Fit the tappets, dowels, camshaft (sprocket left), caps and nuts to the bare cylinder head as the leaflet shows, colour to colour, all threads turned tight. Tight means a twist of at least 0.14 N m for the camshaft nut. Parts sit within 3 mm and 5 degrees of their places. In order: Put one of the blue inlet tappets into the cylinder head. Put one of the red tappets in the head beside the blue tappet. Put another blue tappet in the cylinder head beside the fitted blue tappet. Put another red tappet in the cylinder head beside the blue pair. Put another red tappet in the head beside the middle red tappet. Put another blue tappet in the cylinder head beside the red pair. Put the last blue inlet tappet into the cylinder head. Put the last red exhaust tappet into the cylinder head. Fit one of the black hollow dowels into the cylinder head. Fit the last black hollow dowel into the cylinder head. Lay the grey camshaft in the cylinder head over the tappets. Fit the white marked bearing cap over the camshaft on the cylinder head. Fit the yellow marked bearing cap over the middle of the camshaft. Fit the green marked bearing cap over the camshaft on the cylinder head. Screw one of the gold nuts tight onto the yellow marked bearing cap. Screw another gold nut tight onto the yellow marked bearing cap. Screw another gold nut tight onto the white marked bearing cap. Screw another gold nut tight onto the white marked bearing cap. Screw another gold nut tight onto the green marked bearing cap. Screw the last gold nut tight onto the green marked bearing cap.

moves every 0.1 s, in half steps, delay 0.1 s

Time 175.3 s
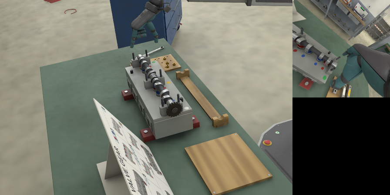C533 R481666604501600497405500469060t515493622i515600619m506536587r491532579l482532571e531619615

R482532597502498500500
R481546590502498500500
R485558577504498500500
R488566565504498500500
R489572559502498500500
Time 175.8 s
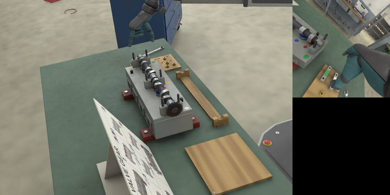C533 R476678629501600499406500467060t515493622i515600619m506536587r491532579l482532571e526628637

R487576557502498500500
R490568549502498500500
R493556537
R495540526
R496526514
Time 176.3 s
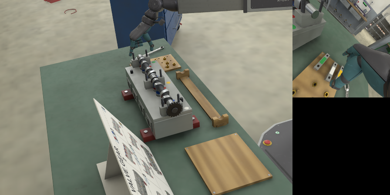C533 R474696642501600500406500465060t515493622i515600619m506536587r491532579l482532571e523644649

R500510504
R500502500
hold
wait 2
R500500498
R500500496
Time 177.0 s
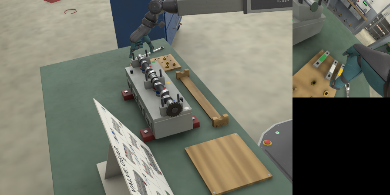C533 R474698643500600500406500466060t515493622i515600619m506536587r491532579l482532571e523647651

hold
hold
hold
R500520500
R502542500500498502500
R502546500
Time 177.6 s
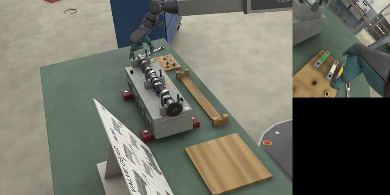C533 R474700643500600500406500466060t515493622i515600619m506536587r491532579l482532571e523648650

R500536502
R500532500
R500528500
R498516500
hold
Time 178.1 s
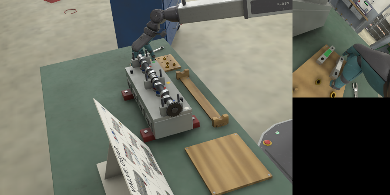C533 R474710643499600500406499465060t515493622i515600619m506536587r491532579l482532571e523657651

R500500498
hold
Rt500502500i500498500
Rt500506500i500495501
Rt500509500i500493502
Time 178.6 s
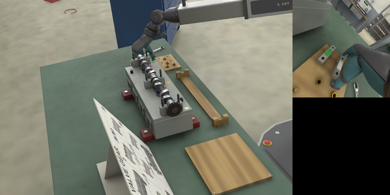C533 R474711643499600500406499465060t515493622i515600620m506536587r491532579l482532571e523658651

Rt500511500
Rt500505500i500496501
Rt500501500i500501500
Rt500507500i500494501m500499498r500499497l500500499
Rt501514500i501486502m501498496r500499496l501499497
R500498500t501518500i501482502m501498496l501499496
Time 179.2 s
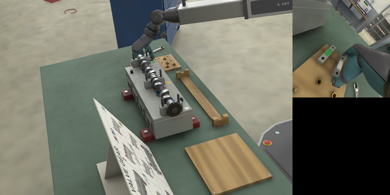C533 R474711643499600500406499465049t515502622i515595621m506536586r491531579l482532570e523658651

R500492500t501518500m500498496r500499496l502499496
R500482500t501519500i501483502m500498496r500499496l502499496
R500468496m500498496r500499496l501499496
R499452494m500499496r500499496l501499496
R502432486i500482502m500499496r500499496l501499496
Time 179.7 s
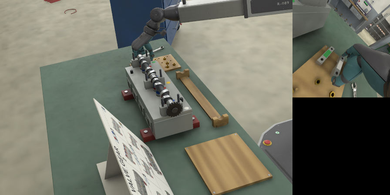C533 R474707643499600500406499465045t515503622i516594621m507533580r492530573l484530564e524654651

R505416478m500499496r500499496
R505404476500502500500m500499496r500499496l500500498
R505396472i501484502m500499496r500499496
R506398464
R507404455500502500500m500500497r500500496l500501499
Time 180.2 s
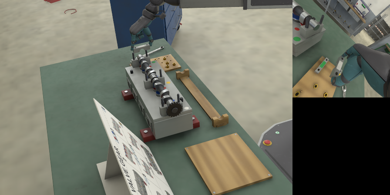C533 R475683637499600500406499466045t515502622i515592622m507531574r492528568l484530559e525634645

R512420437
R516440419
R519466406m500501498r500500497l500501500
R523486396
R523496394
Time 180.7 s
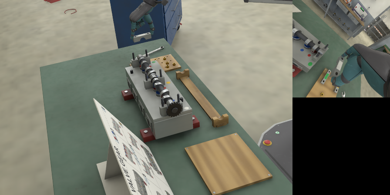C533 R480664618499600500406499467045t515502622i516592622m507532571r492528566l483531557e530618628

R521498394500502500500
R521498394
R523500394
R523500396
R521500396
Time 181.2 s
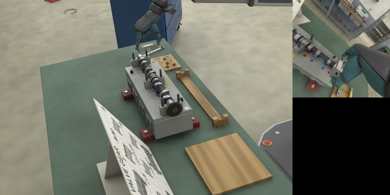C533 R486663589499600501405499468045t515502622i516592622m507532569r492528565l483531557e536617603

R521500394498502500500
R523500396
R523500396
R521498394
R521498394
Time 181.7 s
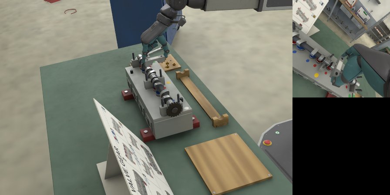C533 R493663559499600500405499469045t515502622i516592622m507532569r492528565l483531557e542617578

R522500398
R523500396500502500500
R523500396
R522500398
R520500400498500500500
